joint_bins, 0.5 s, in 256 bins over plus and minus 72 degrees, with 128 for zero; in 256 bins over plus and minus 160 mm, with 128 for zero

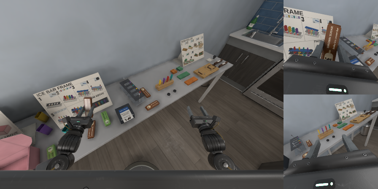R joints -22 34 -19 129 29 -24 17, 459 -334 1082, 99 0 -15, -1 -100 0, 72. L joints -9 50 -48 128 55 -24 19, 457 335 1081, 99 0 -15, 0 -100 0, 45. Torso joints 928. Base. Head 0 50. Camera 128 0 1619, 64 0 -77, 0 -100 0

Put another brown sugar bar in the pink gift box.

128 128 128 128 128 128 128 167 128 128 128 128 128 128 128 94 128 112 126 156 128 128
